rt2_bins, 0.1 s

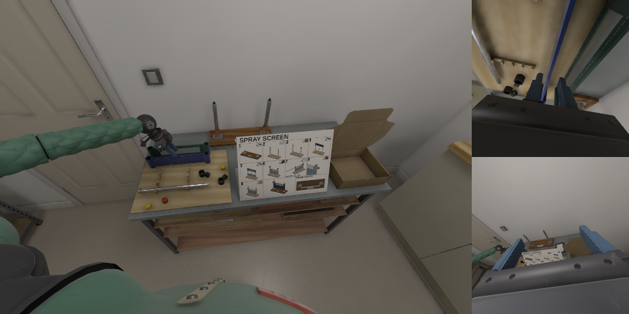R 537 -536 1616, 86 41 -31, 39 -91 -12, 110. L 735 429 911, 9 -36 -93, 97 25 0, 30. Base. Head 8 48. Camera 138 10 1599, 66 9 -75, 14 -99 0

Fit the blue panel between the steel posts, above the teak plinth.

0 128 128 128 128 128 128 0 128 126 119 128 128 130 185 128 128 128 128 128
